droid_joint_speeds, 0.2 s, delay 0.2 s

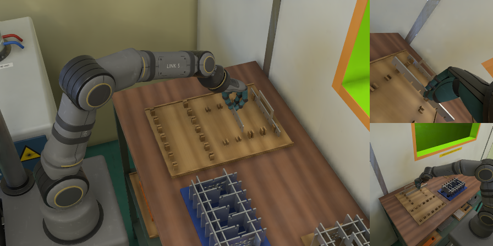R joints -9 16 11 101 -29 30 40, 542 145 102, 1 0 -100, 100 0 1, 0, tips 13 34 105, 17 46 105, 3 45 105. Torso joints 492. Base. Camera 116 -702 1015, 22 65 -72, 95 -32 0

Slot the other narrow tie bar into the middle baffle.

[0.57, -0.35, -0.05, 0.39, 0.98, -0.17, -1.30, 1.00, 0.000, 0.000, 0.000, 0.000, 0.000, 0.000, 0.000, 0.000, 0.000, 0.000, 0.000, 0.000, 0.00]
